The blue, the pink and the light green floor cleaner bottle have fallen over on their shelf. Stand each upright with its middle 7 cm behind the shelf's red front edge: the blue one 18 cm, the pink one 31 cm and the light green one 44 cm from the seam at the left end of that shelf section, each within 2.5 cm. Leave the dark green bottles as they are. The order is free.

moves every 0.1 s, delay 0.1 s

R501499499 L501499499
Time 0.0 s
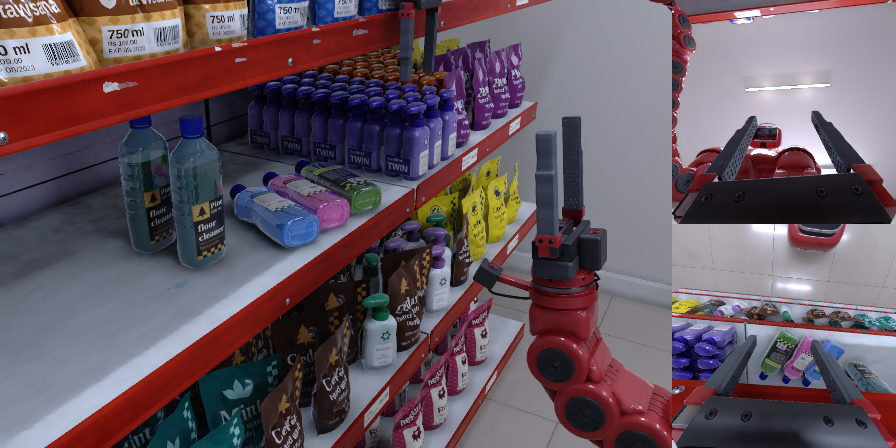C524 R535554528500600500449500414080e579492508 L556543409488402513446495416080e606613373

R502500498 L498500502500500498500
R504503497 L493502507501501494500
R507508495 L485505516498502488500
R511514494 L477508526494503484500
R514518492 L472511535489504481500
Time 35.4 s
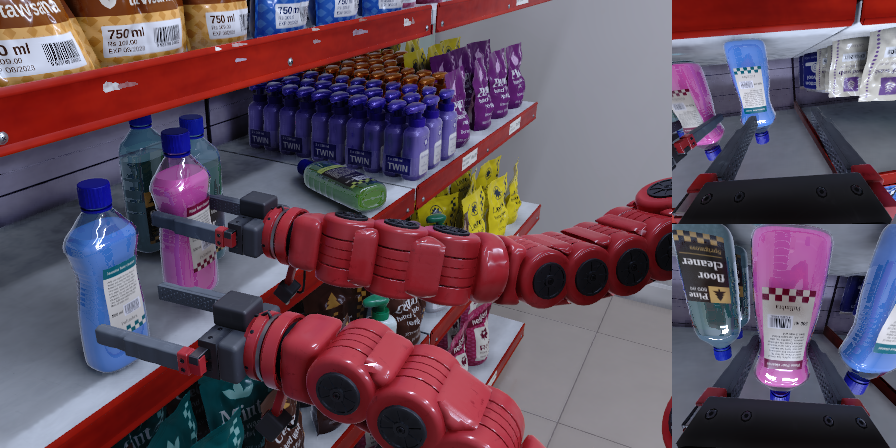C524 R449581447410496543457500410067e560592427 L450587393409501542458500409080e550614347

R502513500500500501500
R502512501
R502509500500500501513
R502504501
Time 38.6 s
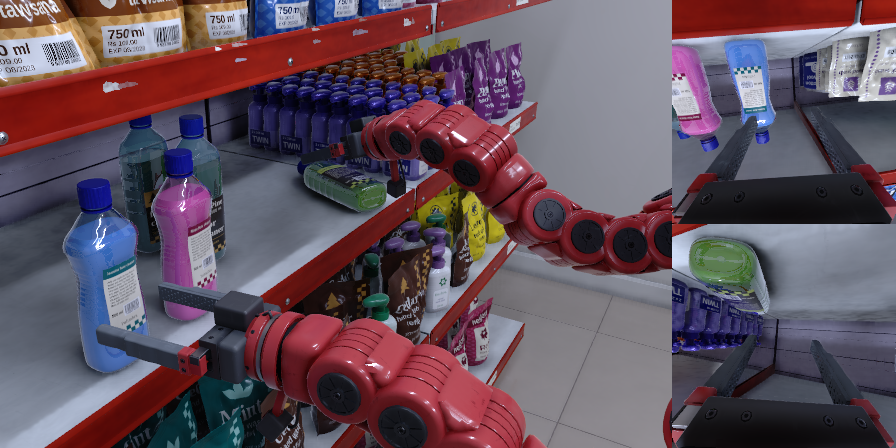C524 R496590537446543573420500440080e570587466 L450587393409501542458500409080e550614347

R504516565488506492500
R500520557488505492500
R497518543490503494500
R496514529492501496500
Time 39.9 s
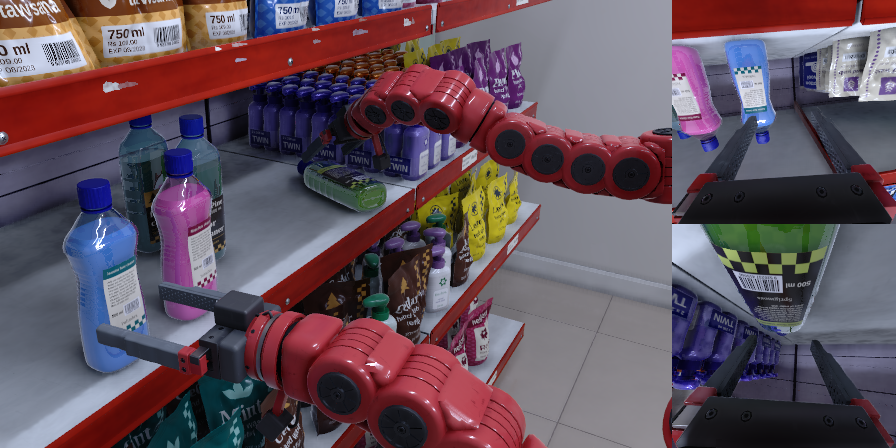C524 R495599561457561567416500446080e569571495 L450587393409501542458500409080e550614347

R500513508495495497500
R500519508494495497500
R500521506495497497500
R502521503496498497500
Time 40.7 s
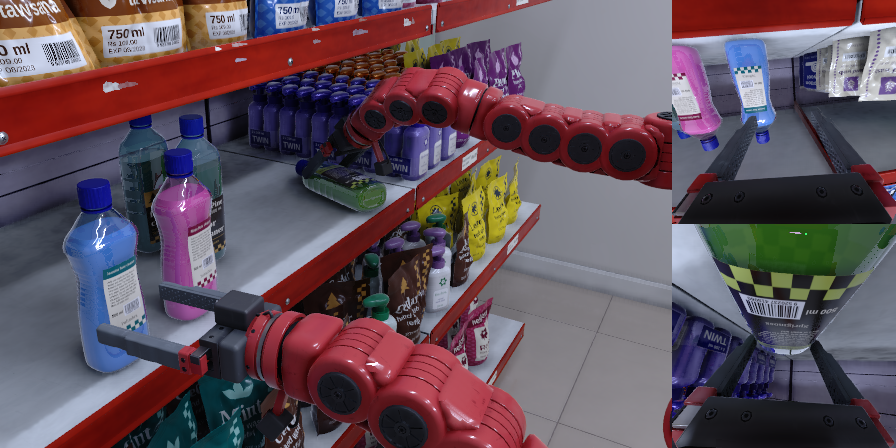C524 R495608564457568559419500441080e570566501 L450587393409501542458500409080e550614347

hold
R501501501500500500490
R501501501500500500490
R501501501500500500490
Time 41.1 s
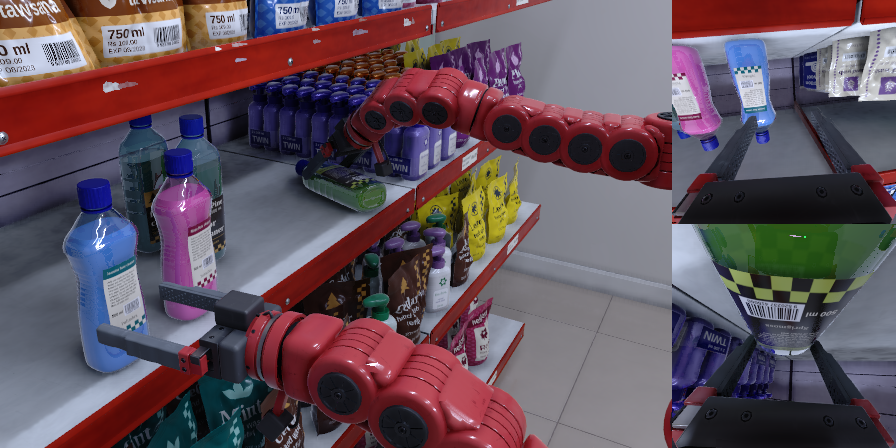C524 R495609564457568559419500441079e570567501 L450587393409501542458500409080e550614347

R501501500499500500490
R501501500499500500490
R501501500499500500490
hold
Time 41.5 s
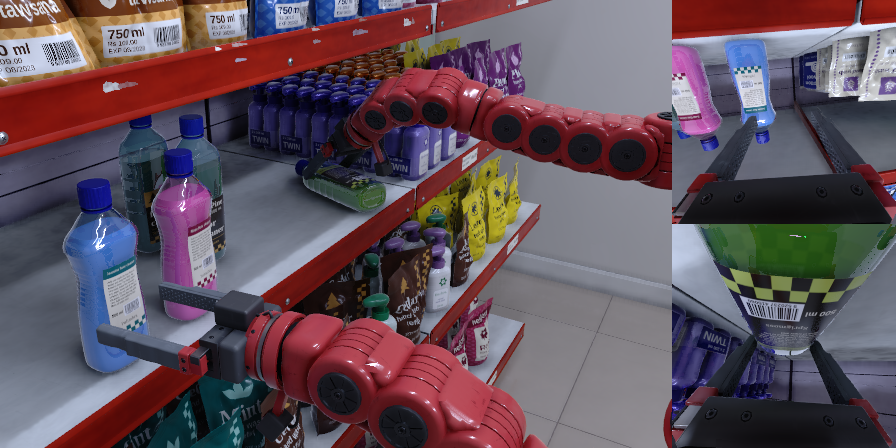C524 R495609564457568559419500441078e570566502 L450587393409501542458500409080e550614347

hold
R501495499503500502500
R502488497506500504500
R504476495511500508500
R506464492515500512500
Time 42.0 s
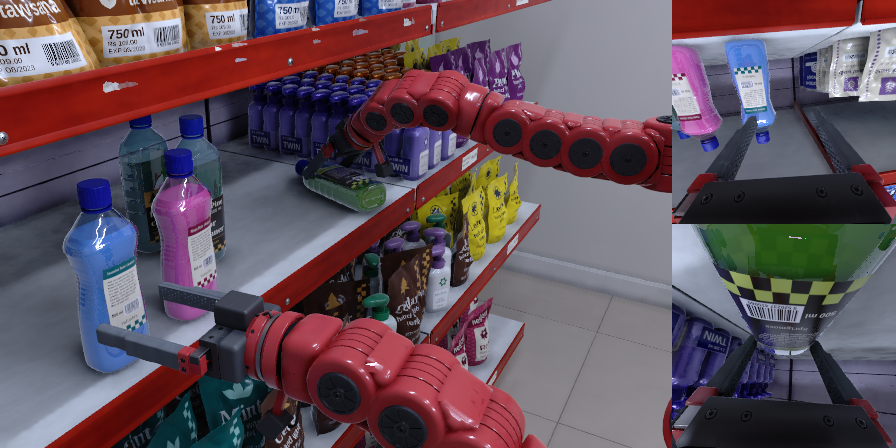C524 R495608564456566560419500441078e570569501 L450587394409501542458500409080e550615347

R509457492519501514500
R510457491520501515500
R510460492521502515500
R510463491521501516500
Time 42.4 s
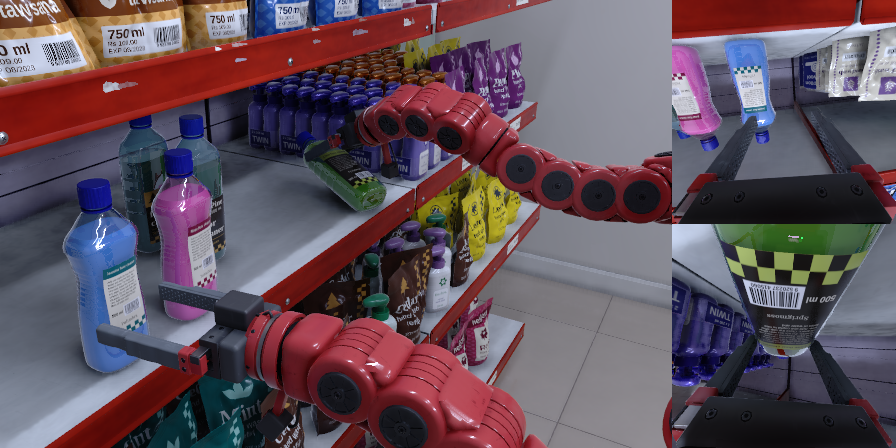C524 R497595560446545571420499440078e573586486 L450587393409501542458500409080e550614347

R511467490521501515500
R513469488522501515500
R514472486521501515500
R515478482521501515500
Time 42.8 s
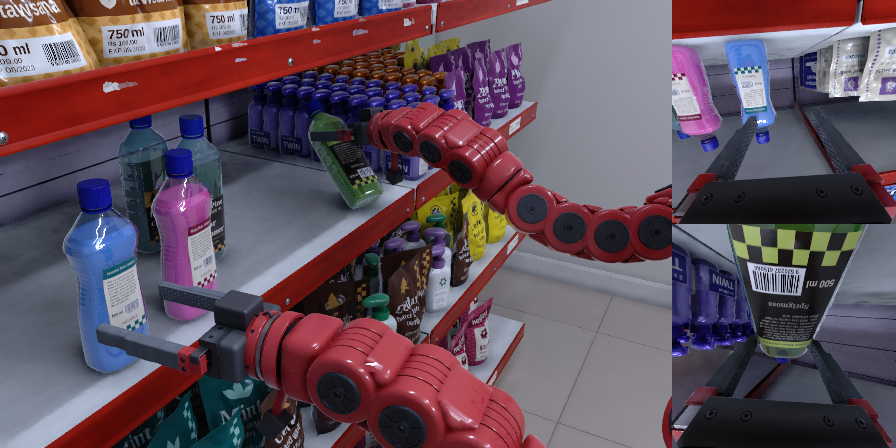C524 R500585557441517579420500441078e576599475 L450587394409501542458500409080e550614347

R518480479521501516500
R519486476521501515500
R521490473520501515500
R522494471519500514500
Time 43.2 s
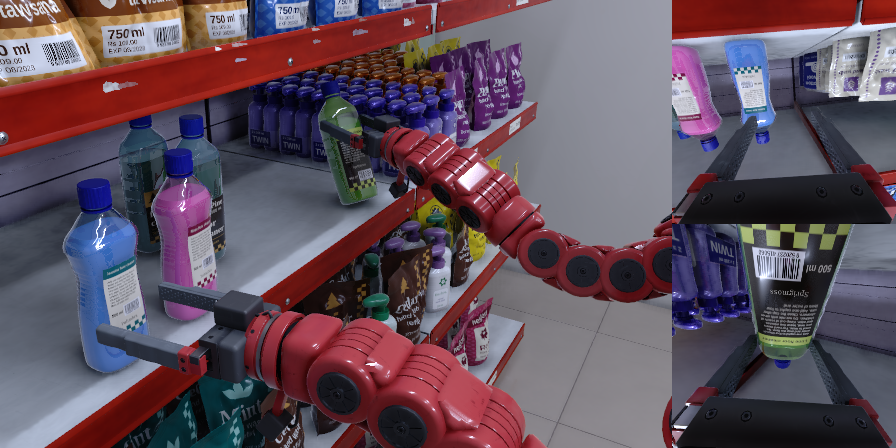C524 R504579552442491581419499441078e579610469 L450587394409501542458500409080e550614347

R520496471516500512500
R518497474514499510500
R514497481510500507500
R511497488507500506500
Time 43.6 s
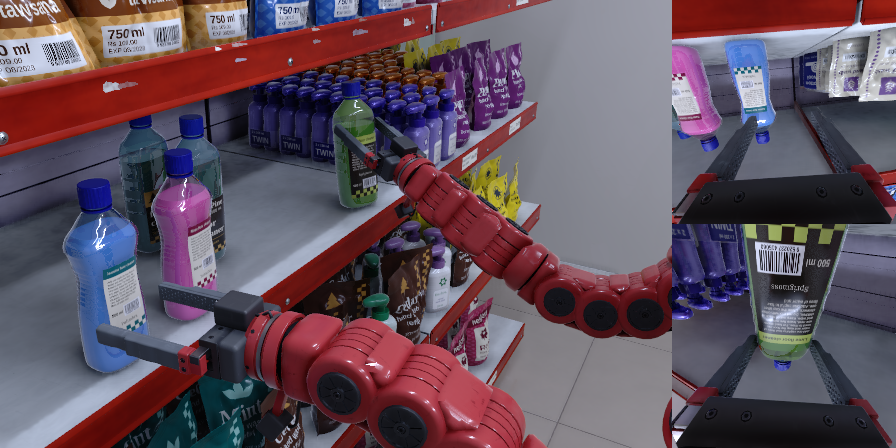C524 R511579542444467576419500441078e587624468 L450587394409501542458500409080e550614347

R507496494
hold
R503496500
hold
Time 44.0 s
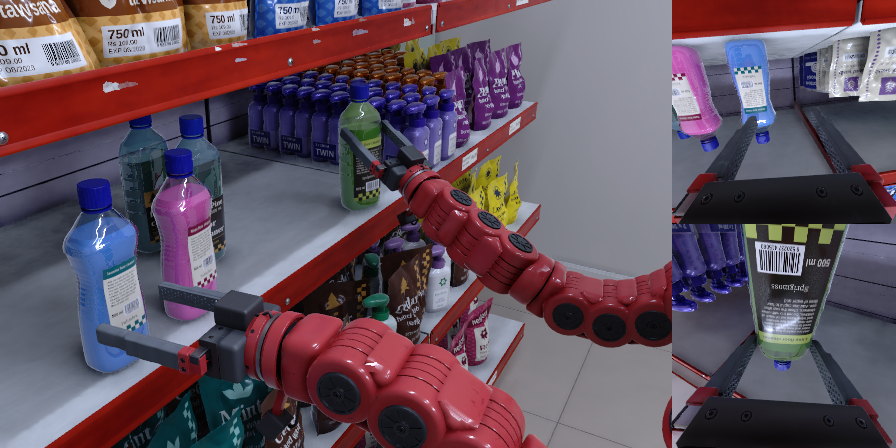C524 R513579539446460574419499441078e591628469 L450587394409501542458500409080e550614347

R502497500
hold
R502497500501500501510
hold
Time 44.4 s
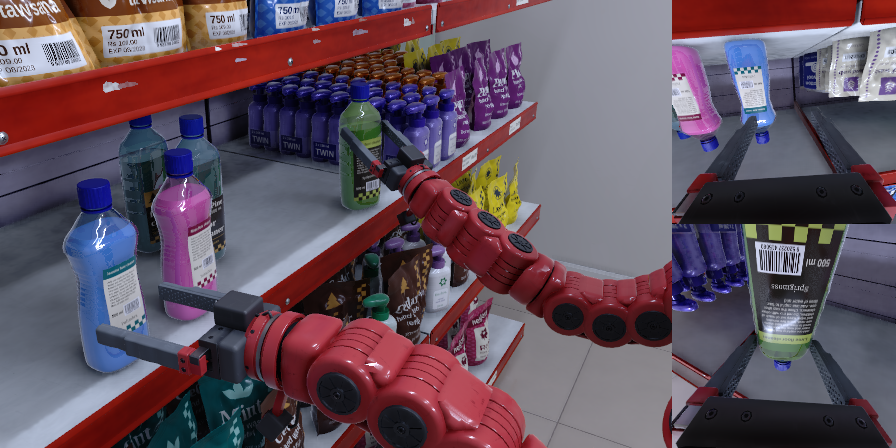C524 R513579539446460574419499441078e591628469 L450587394409501542458500409080e550614347

hold
hold
hold
hold
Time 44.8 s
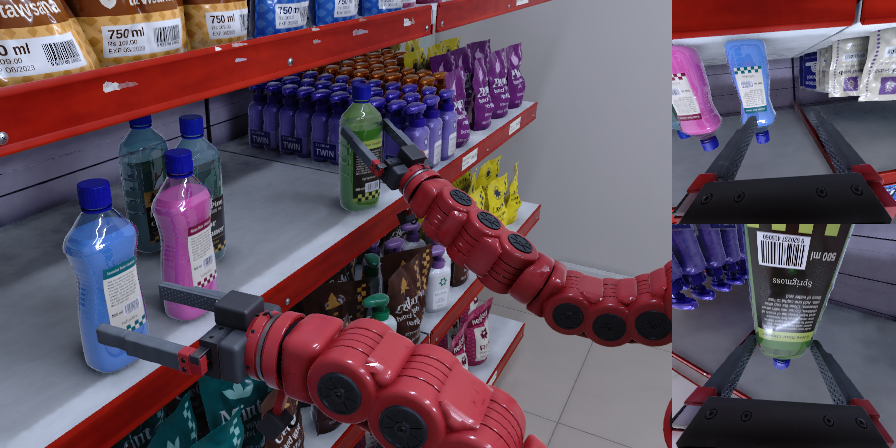C524 R513578539446459574419499441080e591628469 L450587394409501542458500409080e550614347

hold
hold
R501500500
R500501500
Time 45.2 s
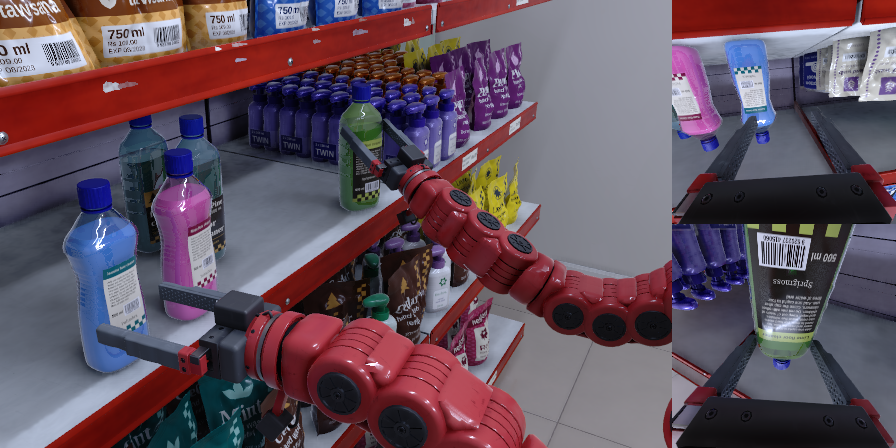C524 R513578539446459574419499441080e591628469 L450587394409501542458500409080e550614347

hold
hold
hold
R502498498498500499500
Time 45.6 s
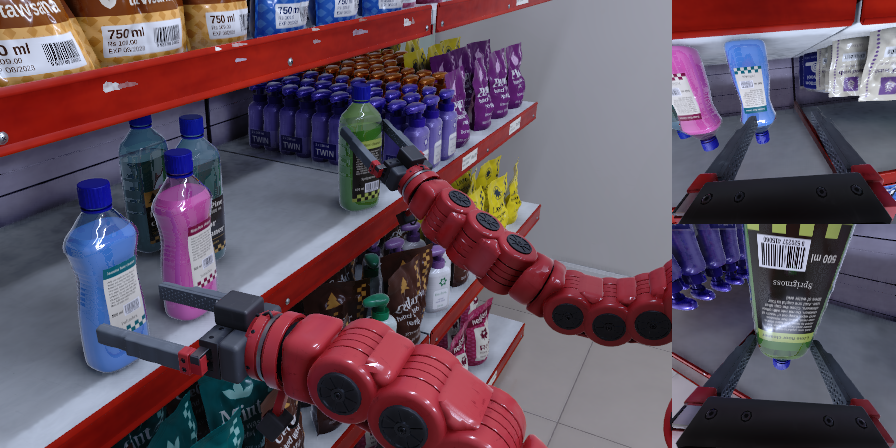C524 R513578539446459574419499441080e591628469 L450587393409501542458500409080e550614347

R503494496497500497500
R504484496493500495500
R504473497490500493500e482471476
R501465502488500492500e476459481
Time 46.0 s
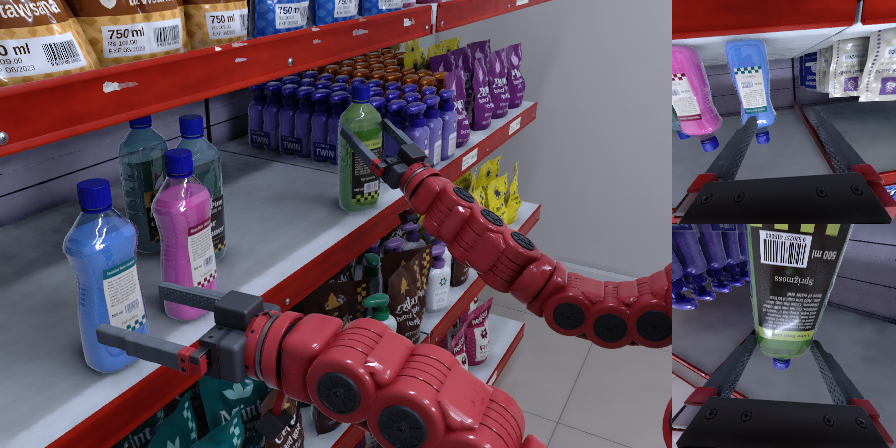C524 R513578538445463575419500441080e590627466 L450587394409501542458500409080e550615347

R497462507487500491500
R492468511489499491500
R489476513491499492500
R490484513494499494500
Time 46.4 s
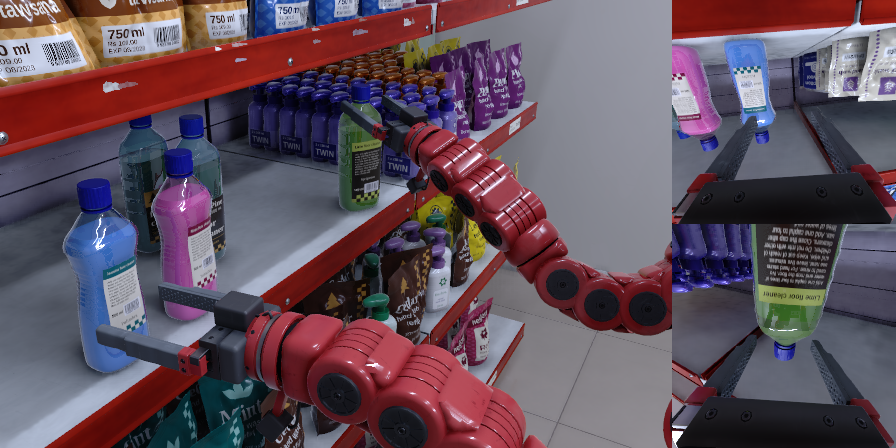C524 R513566540443479579419499441080e582612461 L450587393409501542458500409080e550615347

R493491511
R497496508
R499498504
hold
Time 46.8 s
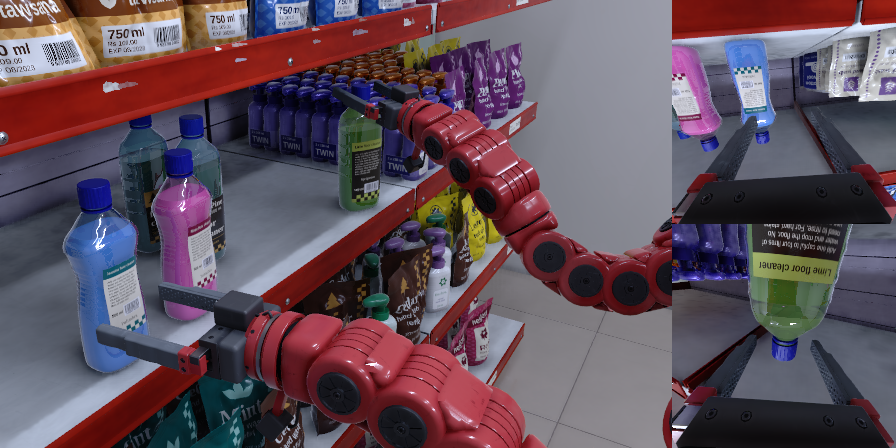C524 R509562544441486580419500441080e578605465 L450587394409501542458500409080e550615347

R501499500500500500460
R501499500500500500460
R501499500500500500460
R501499500500500500460
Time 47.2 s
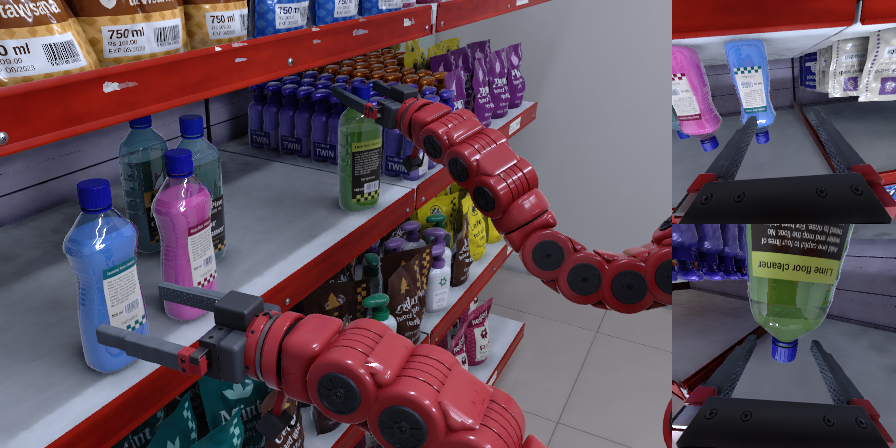C524 R509562544441487580419500441070e578605465 L450587393409501542458500409080e550614347

R502499500500500500460
R502499500500500501460
R502499500500500501463
hold
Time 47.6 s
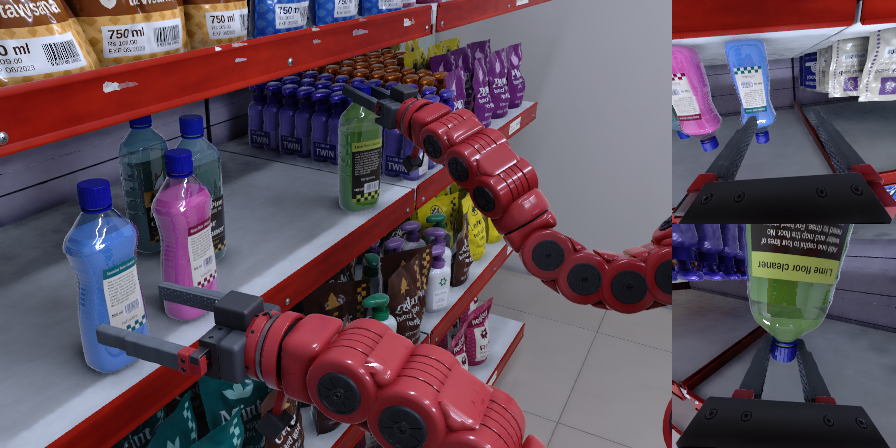C524 R509562544441486580419500441033e578605465 L450587393409501542458500409080e550615347

R501499500500500500500
hold
hold
hold
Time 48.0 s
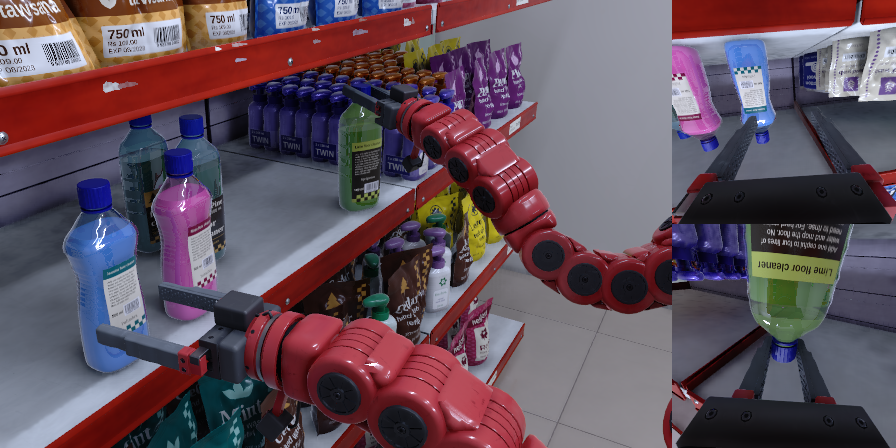C524 R509562544441486580419500441032e578605465 L450587393409501542458500409080e550615347

R498495496500499500500
R493491490500498500500
R484487476500495500500
R477484462500493501500
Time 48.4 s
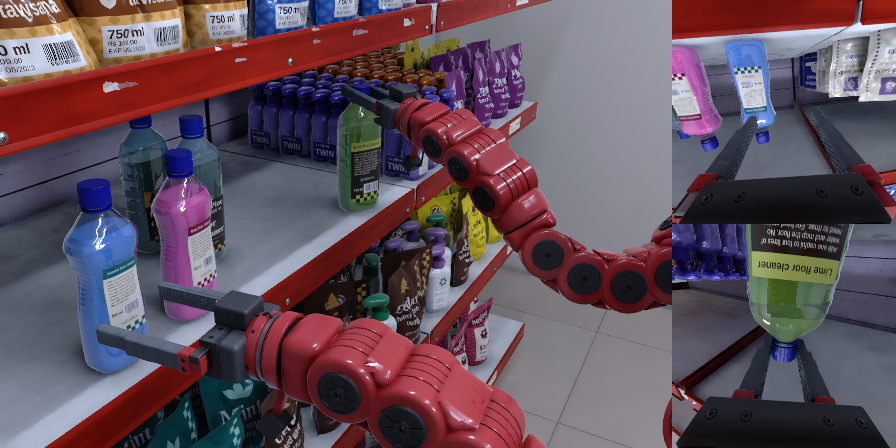C524 R508562543441487579420500440032e577605465 L450587394409501542458500409080e550615347

R470485450500492501500
R466488445500491501500
R464491443500490501500
R465493443500490501500
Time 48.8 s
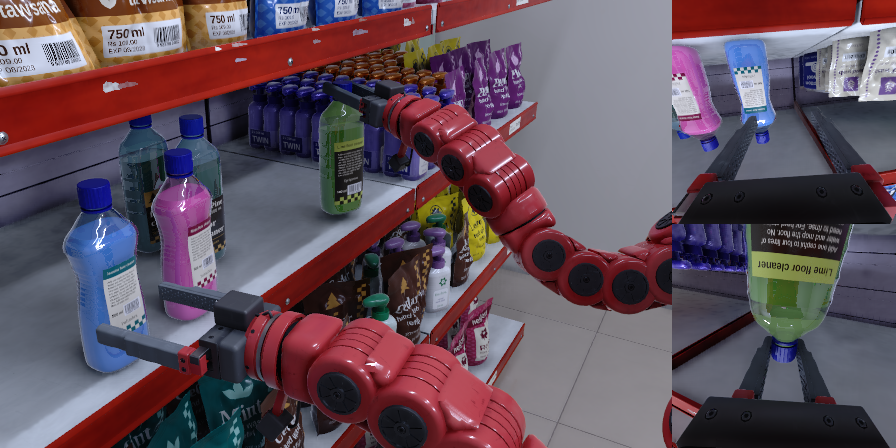C524 R499558529434487574425500434032e574601457 L450587393409501542458500409080e550614347

R465494442501490501500
R465495442501490500500
R464497442501489500500
R464498442500489500500
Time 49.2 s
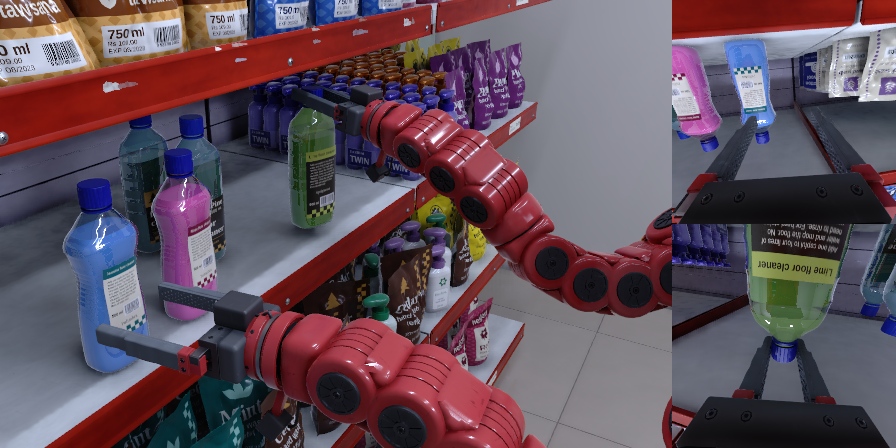C524 R485557507426486566434500425032e570599446 L450587393409501542458500409080e550614347

R465498442500489501500
R466498443500490501500
R469499447500491500500
R473499455500492500500
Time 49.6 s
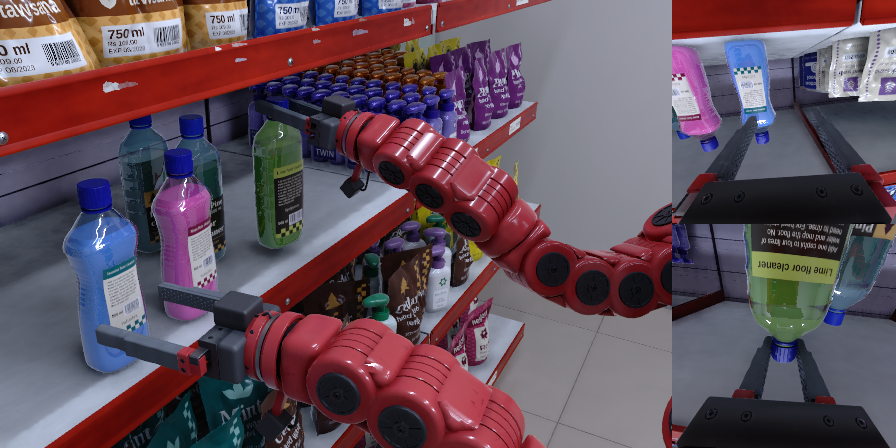C524 R472557488419486557443499418032e566597440 L450587393409501542458500409080e550614347

R481500467500494500500
R487501478500495500500
R495499488
R499498496
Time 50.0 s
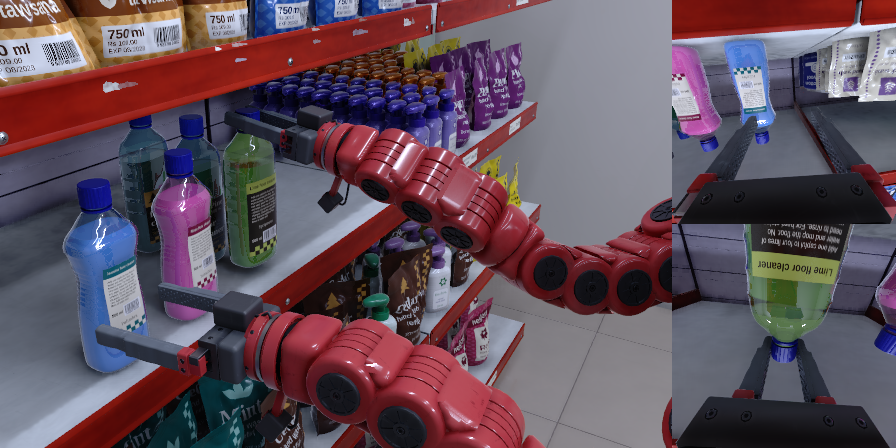C524 R466558477415486551448499414032e565596437 L450587393409501542458500409080e550614347

hold
hold
hold
hold
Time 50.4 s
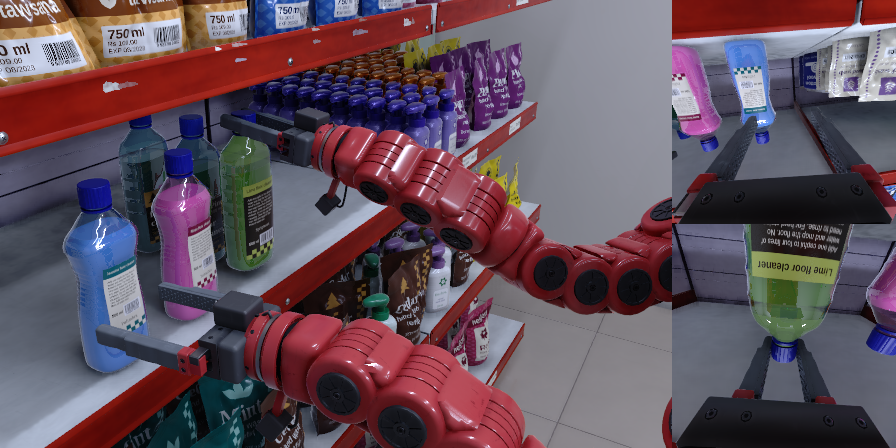C524 R465558476415486550449499414032e565596437 L450587393409501542458500409080e550614347

hold
R503496500
hold
hold
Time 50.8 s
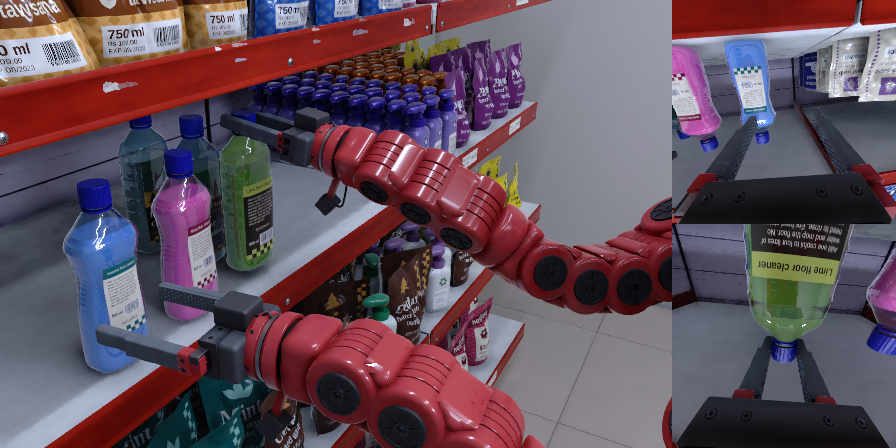C524 R465558476415486550449499414032e565596437 L450587393409501542458500409080e550614347

hold
R502502501
R502508501
R502510501501500500500
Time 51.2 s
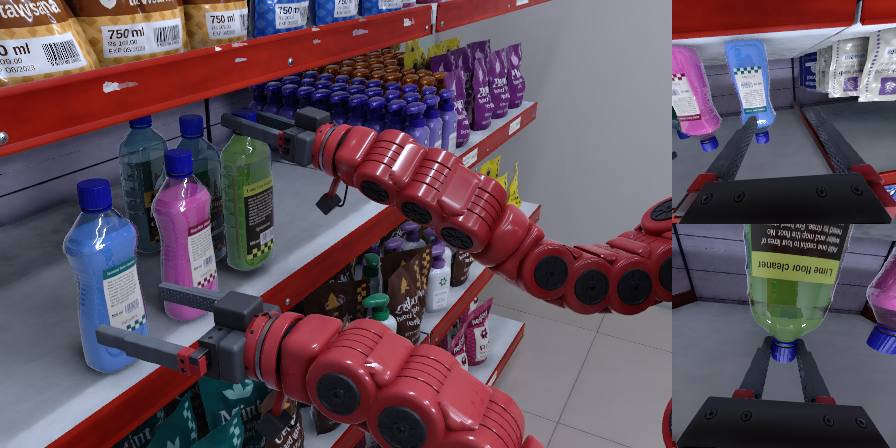C524 R465559476415486550449499414032e565596437 L450587393409501542458500409080e550614347

R502510501501500500527
hold
hold
hold
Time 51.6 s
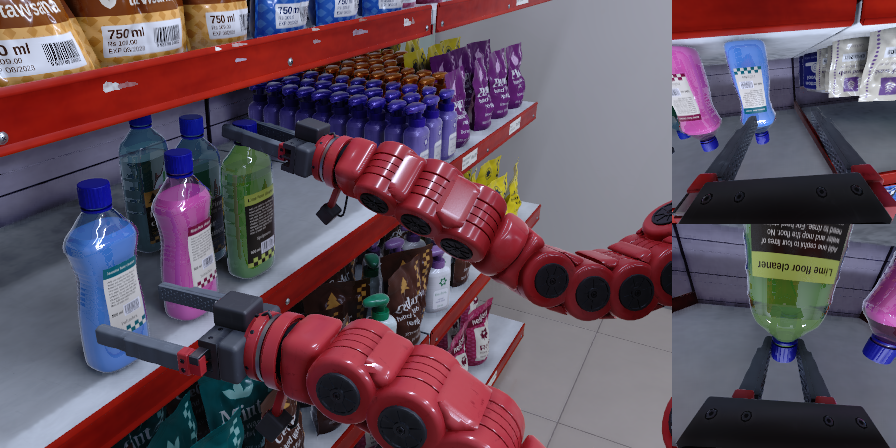C524 R465562476415486550449500414033e566599437 L450587393409501542458500409080e550614347

hold
hold
hold
hold
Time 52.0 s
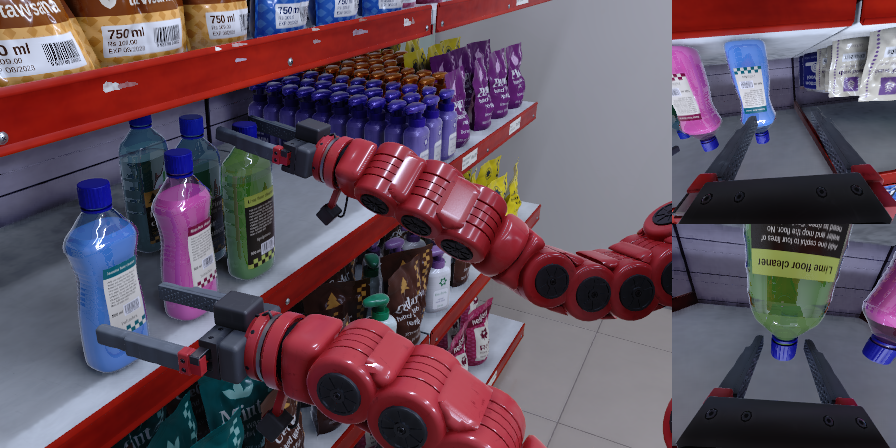C524 R465562476415486550449500414059e566599437 L450587393409501542458500409080e550615347

hold
hold
hold
hold
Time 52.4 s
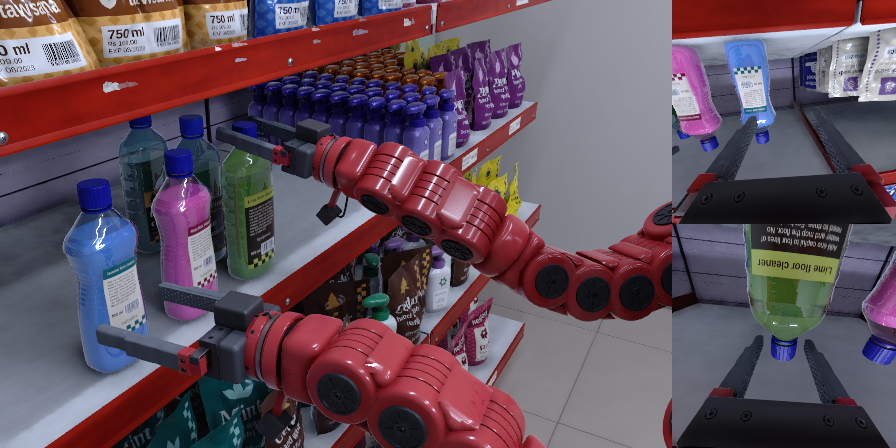C524 R465562476415486550449500414059e566599437 L450587393409501542458500409080e550615347

R501499500
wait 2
R502499501
hold
R503499500
R508499497
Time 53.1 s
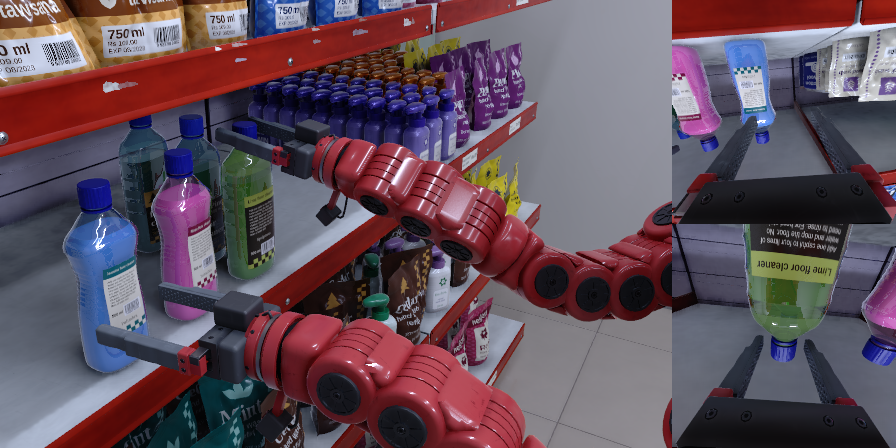C524 R465562476415486550449500414059e566599437 L450587393409501542458500409080e550615347

R516499491
R530501483500500501500
R541502476e529515465 Le499500501
R547504473e534515460
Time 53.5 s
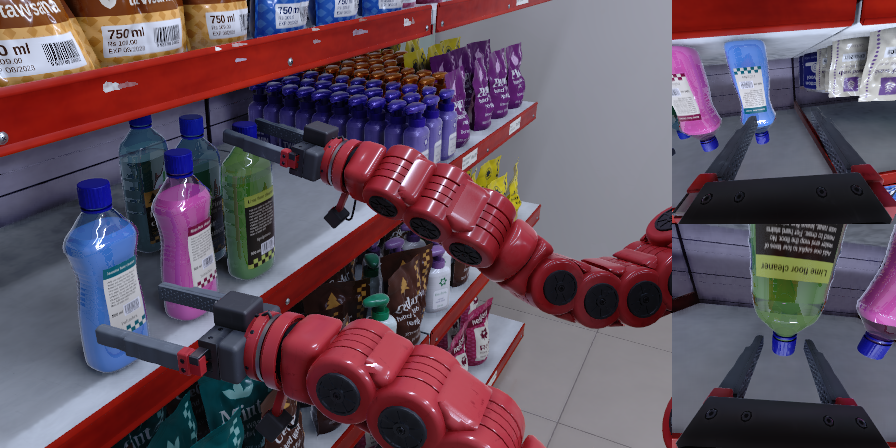C524 R471563473414486550450500413059e571602431 L450587393409501542458500409080e550615347

R546504476
R536502482
R525502486
R515499494
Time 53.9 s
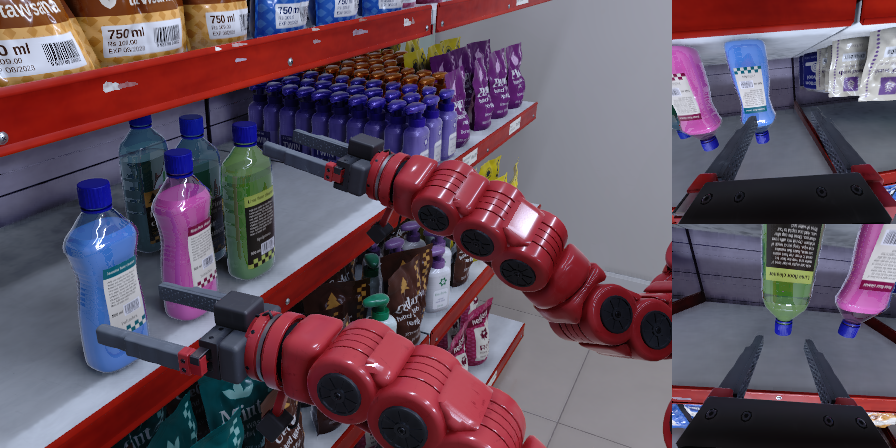C524 R484564465414486550450500413059e581605420 L450587393409501542458500409080e549615347

hold
hold
hold
hold
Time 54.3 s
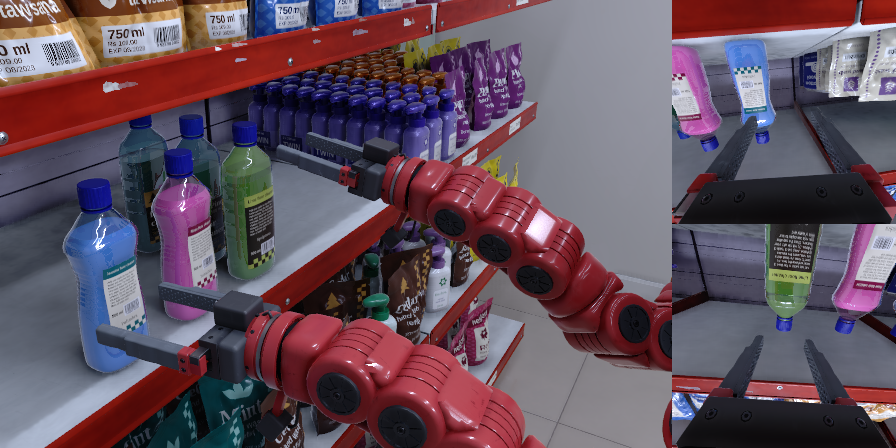C524 R487565464415485550450500414059e583606419 L450587394409501542458500409080e549615347

hold
hold
R501499500
hold
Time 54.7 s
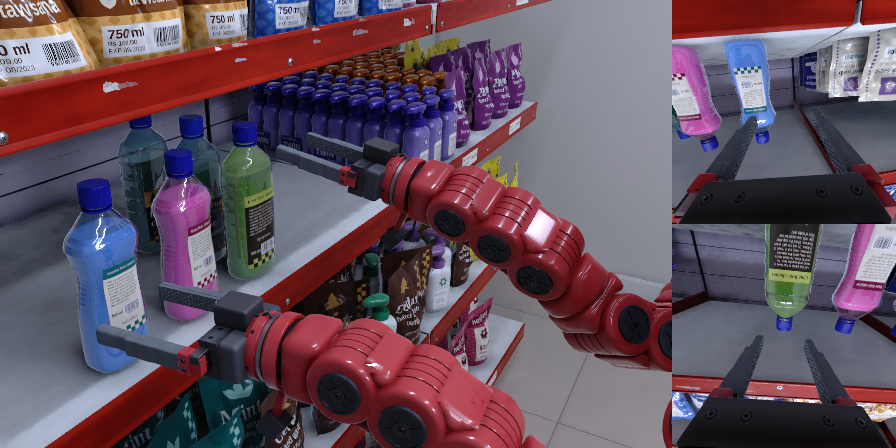C524 R487565464415485550449500414059e582606419 L450587393409501542458500409080e549615347

hold
hold
hold
hold
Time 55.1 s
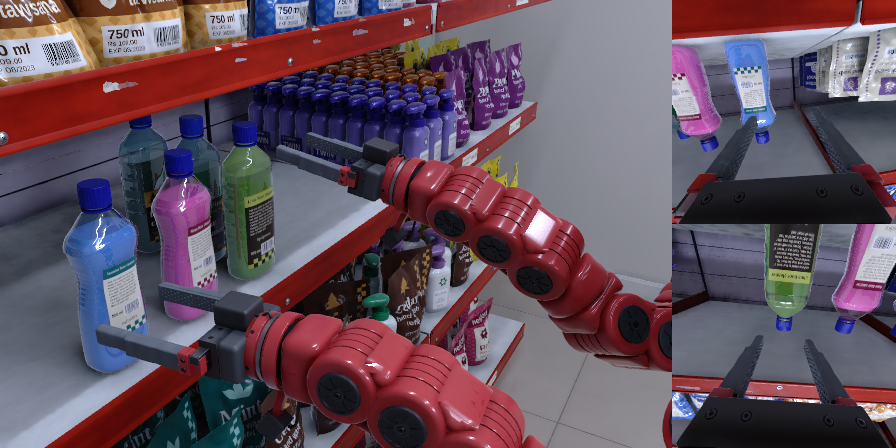C524 R487565464415485550449500414059e582606419 L450587393409501542458500409080e549615347

done
